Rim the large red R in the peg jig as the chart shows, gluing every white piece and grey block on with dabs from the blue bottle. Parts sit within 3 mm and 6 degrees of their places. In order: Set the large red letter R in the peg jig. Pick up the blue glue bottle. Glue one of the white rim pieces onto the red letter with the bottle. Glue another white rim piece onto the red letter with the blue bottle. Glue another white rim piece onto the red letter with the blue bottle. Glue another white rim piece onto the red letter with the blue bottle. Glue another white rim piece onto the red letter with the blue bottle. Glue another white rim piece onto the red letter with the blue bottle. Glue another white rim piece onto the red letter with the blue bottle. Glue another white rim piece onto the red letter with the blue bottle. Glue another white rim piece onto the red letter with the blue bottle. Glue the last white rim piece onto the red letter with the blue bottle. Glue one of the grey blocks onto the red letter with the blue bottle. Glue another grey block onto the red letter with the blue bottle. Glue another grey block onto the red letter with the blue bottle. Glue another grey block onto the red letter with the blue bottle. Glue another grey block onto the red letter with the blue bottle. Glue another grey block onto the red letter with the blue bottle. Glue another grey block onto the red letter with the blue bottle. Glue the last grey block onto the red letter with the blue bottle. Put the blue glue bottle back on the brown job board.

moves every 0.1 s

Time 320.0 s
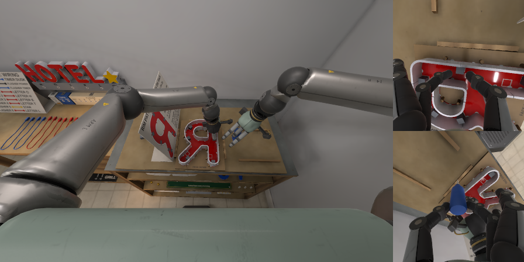C555 R547631339481596518428499431029t500476644i523577645m500522647r477578645e623546294 L528660358520597513496514401026t500523645i523400631m500480647r477400632e447566321 E500555

R443506477501500500500 L476450501500509503500i500498498r500497497
R445506478501499500500 L463453502500514505500
R458504483 L455454502499517506500i500499499r500496496
R471503487501500500500 L451454502499519507500e471456498
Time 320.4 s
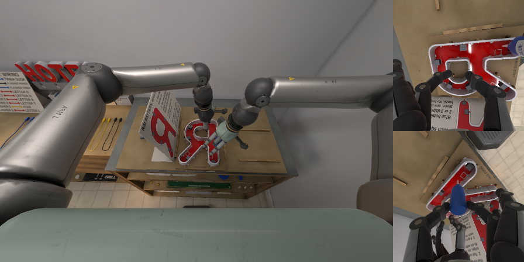C555 R526634330481596519428500430029t500476644i523577645m500522647r477578645e609548307 L514639359517598510476514404025t500522645i523398629m500480647r477401632e436552323 E500555

R486501493e488499508 L451456503499519507500e476449495
R497499497 L451456503499519507500e478448491
L451455503499519506500e479448487
R501500498 L449457502498520506500e481454484
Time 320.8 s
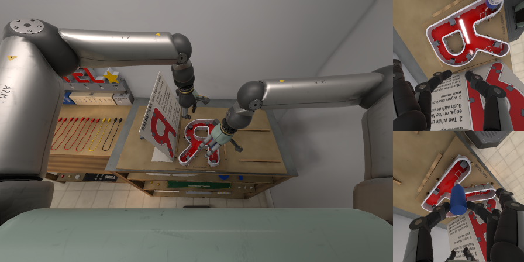C555 R523634329481596520428500431029t500476644i523577645m500522647r477578645e605548310 L492620361509599506448510415025t500522645i523398629m500480647r477400632e424529319 E500555

L448457503498521506500e484455481
L446459504498522506500e486460480
L443464503498526505500e483469480
L441471502498530504500e480478481
